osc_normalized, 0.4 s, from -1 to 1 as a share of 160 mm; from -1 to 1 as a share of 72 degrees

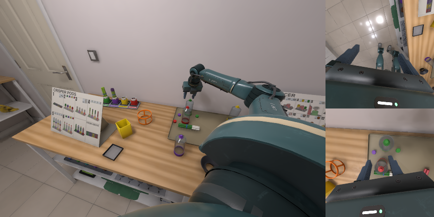R 467 -618 201, 27 -23 -93, -64 -77 0, 48. L 472 236 385, 0 0 -100, 0 -100 0, 110. Base. Head -41 36. Camera 95 -57 570, 61 -53 -58, -66 -75 0

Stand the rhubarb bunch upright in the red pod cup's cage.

[-0.656, -0.126, -0.121, 0.159, 0.162, -0.128, 0.13, 0.000, 0.000, 0.000, 0.000, 0.000, 0.000, -1.00, 0.000, 0.000, 0.000, 0.000, 0.000]
